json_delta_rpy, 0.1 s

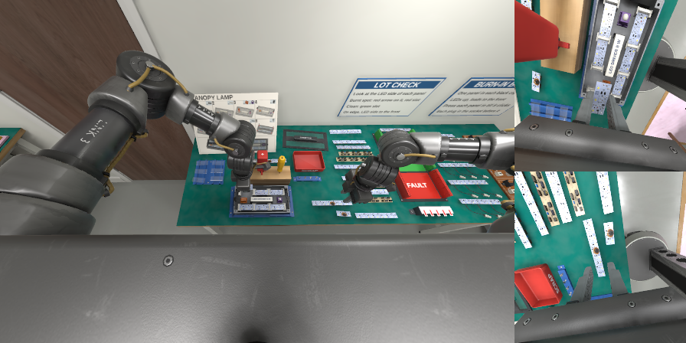R 355 -351 142, 0 0 -100, -100 -1 0, 27. L 403 47 131, 0 0 -100, -100 -1 0, 24. Base. Camera 116 -1 783, 48 0 -88, 0 -100 0

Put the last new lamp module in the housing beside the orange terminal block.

{"left": {"position": {"x": 3.2, "y": 0.4, "z": -11.7}, "rotation": {"roll": 0.0, "pitch": 0.1, "yaw": -0.3}, "grip": 0.17}}
